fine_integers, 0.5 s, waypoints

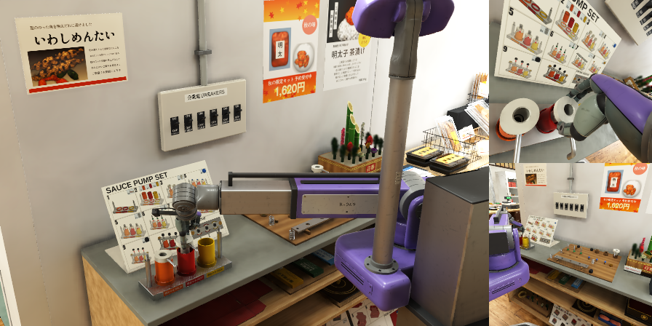R 393 599 141, 0 0 -100, 95 -31 0, 47, tips 15 15 122, 24 77 123, 6 77 123, -8 28 64, -17 31 57. Base. Camera -939 933 925, 86 -35 -36, -38 -92 0
39314,59860,14147,25404,18444,41,4743,1476,1462,12224,2360,7687,12324,582,7722,12281,-767,2837,6431,-1682,3122,5661,0,0,0

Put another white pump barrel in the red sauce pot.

39382,59706,14049,25382,18420,-31,3261,1710,4484,11377,2185,6003,12090,543,6001,11767,-784,2841,6281,-1630,3128,5732,30,-42,-1
